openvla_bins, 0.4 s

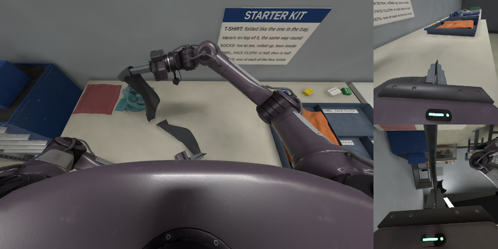R -196 -202 463, -98 19 1, 17 88 -44, 2. L 68 159 631, 83 -29 48, 43 87 -22, 3. Base. Head 0 63. Camera 714, 0 -45 -89

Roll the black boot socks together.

128 127 129 128 128 128 0 128 128 128 128 128 128 4 128 128 128 128 128
